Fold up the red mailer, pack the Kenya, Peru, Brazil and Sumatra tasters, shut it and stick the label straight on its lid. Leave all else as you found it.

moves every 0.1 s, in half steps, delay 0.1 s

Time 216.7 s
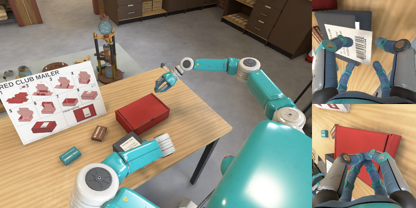C545 R515678455432569477573567487000t500494623i509500623m500505624r491500623e620629445 L498692364467588533594533505056t500535623i534500623m500466623r466500623e473615296

L488512513
L486502514t500496500i496500500m500504500r504500500
L492496507t500495500i495500500m500505500r505500500
L500494500m500505500
L503492497t500495500i495500500m500505500r505500500
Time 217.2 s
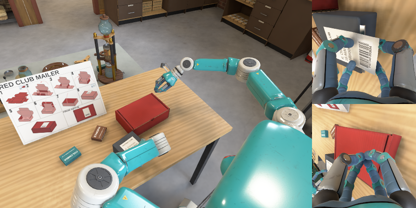C545 R515678455432569477573567487000t500494623i509500623m500505624r491500623e620629445 L496694366467588533594533505048t500530623i531500623m500469623r470500623e473617296

Lt500495500i495500500m500505500r505500500
L501494497t500495500i495500500m500505500r505500500
L503494497t500495500i495500500m500505500r505500500
L503492497t500495500i495500500m500505500r505500500
Rr506500497 Lt500495500i495500500m500505500r505500500
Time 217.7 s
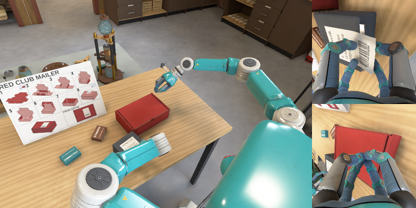C545 R515678455432569477573567487000t500494623i509500623m500505624r491500623e620629445 L496693366467588533594533505034t500523623i524500623m500476623r476500623e473616296

L504494499t500495500i495500500m500505500r505500500
L503494497t500495500i495500500m500505500r505500500
L503494497t500495500i495500500m500506500r505500500
L503494497t500495500i495500500m500506500r505500500
L503494497t500495500i495500500m500506500r505500500e503492501
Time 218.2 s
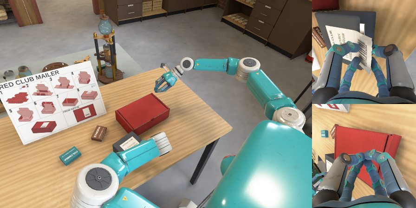C545 R515678455432569477573567487000t500494623i509500623m500505624r491500623e620629445 L497692365467588533594533505019t500516623i517500623m500483624r483500623e473615296

Lt500495500i495500500m500506500r505500500
L504494499t500495500i495500500m500501499r505500500
L503494497t500501500i499500500r505500500
L503494497t500502500i500500499r506500500
L503494497r506500500
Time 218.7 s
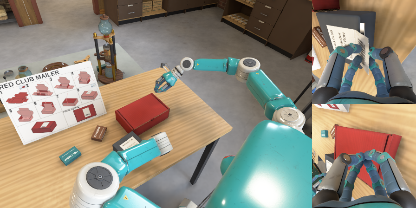C545 R515678455432569477573567487000t500494623i509500623m500505624r491500623e620629445 L497691365467588533594533505014t500513623i515500624m500485623r489500624e473614296

Lr506500500
L502494499r506500500
Lt500495498i493500497m500506498r506500496
L501496497t500490495i487500494m500512494r511500492
Lt500488493i482500490m500517491r515500488
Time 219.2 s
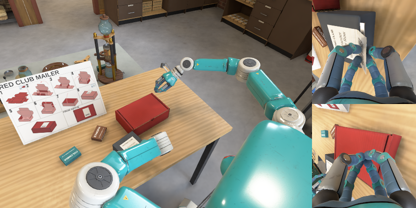C545 R515678455432569477573567487000t500494623i509500623m500505624r491500623e620629445 L497690365467588534594533505010t500510622i514500623m500487622r495500623e474613295

Lt500491495i483500491r515500489
Lt500496498i488500494m500511495r511500493
Lt500499500i492500497m500506497r507500496
L506498493t500495497i487500493m500512493r513500491
L506492493t500493496i486500492m500513492r514500490
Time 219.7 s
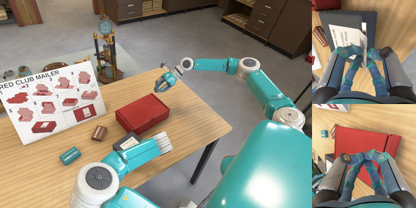C545 R514678455432569477573567487000t500494623i509500623m500505624r491500623e620629445 L497690365466588534594534506006t500508621i511500622m500489622r495500622e473613295

L506484493i486500492
L507480495m500511494
L504476499501500502500t500497499i495500498m500505498r509500495
L500452500507500508500
L499428503517500515500r510500494
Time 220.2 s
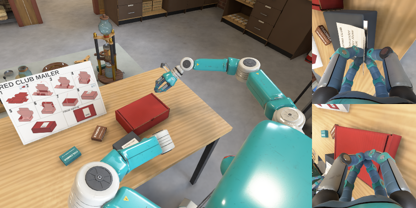C545 R514678455432569477573567487000t500494623i509500623m500505624r491500623e620629445 L497683365465587536593536506003t500508621i508500621m500491621r495500622e474609294

L497416503520500518500i495500497m499505497
L497422503517500517500m499505497
L499452503511500511500m499505497
L500484500m499505497
L500496500501500502500m499505497
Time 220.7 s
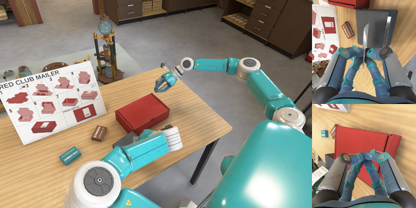C545 R515678455432569477573567487000t500494623i509500623m500505624r491500623e620629445 L497668366455577546589545511004t500508621i508500621m500491620r495500622e475602291

Lm499505497
Lm498505498
Lm498505497e496508500
Lm498505497e488526498
L502498499m498505497r511500493e487534499
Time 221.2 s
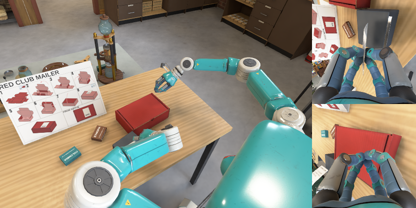C545 R515678455432569477573567487000t500494623i509500623m500505624r491500623e620629445 L497668366455577546588546511004t500508621i508500621m500491620r495500622e474604291

R497500499 L499498530503502501500m498505497e499528518
R493500499 L497498574504504505500m497505498
R491502499 L499498600505504507500m497505498
R491502499 L499498604507504506500t500496498m497506498
R492502497 L498496602506504504500t500495497i494500496m497507496r513500491
